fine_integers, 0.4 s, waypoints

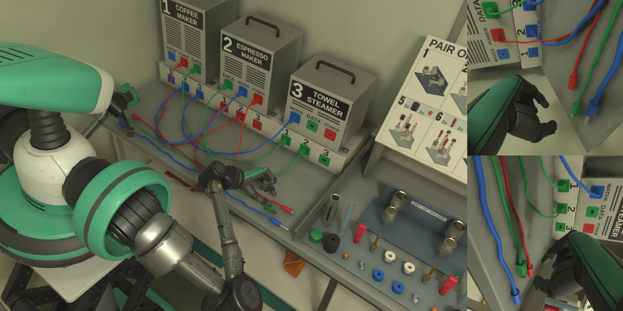R 450 -295 49, 19 -73 -65, 97 25 0, 13, tips 15 27 124, 15 67 125, 6 44 74, -10 40 65, -22 39 59. L 448 348 70, 8 79 -61, -99 11 1, 13, tips 15 -27 125, 16 -67 125, 7 -43 74, -10 -40 66, -21 -39 60. Base. Camera -240 -652 983, 57 41 -71, 62 -79 4
44969,-29491,4943,14594,18761,-6669,1326,1487,2690,12417,1535,6653,12506,648,4377,7439,-955,4049,6550,-2168,3921,5926,44806,34811,6993,-15639,17549,7805,1288,1539,-2715,12484,1561,-6676,12550,659,-4329,7442,-968,-4013,6628,-2117,-3914,5957,0,0,0

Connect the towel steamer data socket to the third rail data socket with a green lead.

44781,-29432,3319,14786,18659,-6826,1285,1478,2644,12438,1456,6708,12515,640,4346,7416,-957,4067,6491,-2155,3917,5928,44821,35004,3494,-16899,16957,8020,1367,1561,-2654,12475,1484,-6726,12531,655,-4331,7409,-970,-4017,6626,-2140,-3949,5932,6,-3,-1
